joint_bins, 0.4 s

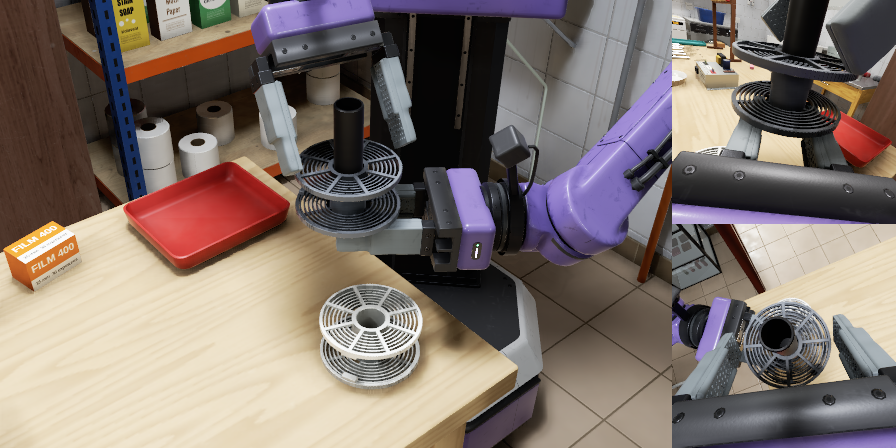R joints 123 37 62 98 83 51 17, 622 -80 190, 55 34 -77, 53 -85 0, 94. L joints 90 19 61 66 60 -52 62, 623 -79 112, 17 -99 2, -99 -17 0, 39. Torso joints 654. Camera 1188 -20 539, -79 -10 -61, -12 99 -1

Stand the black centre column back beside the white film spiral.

134 128 132 124 135 137 119 255 128 128 128 128 128 128 128 76 128
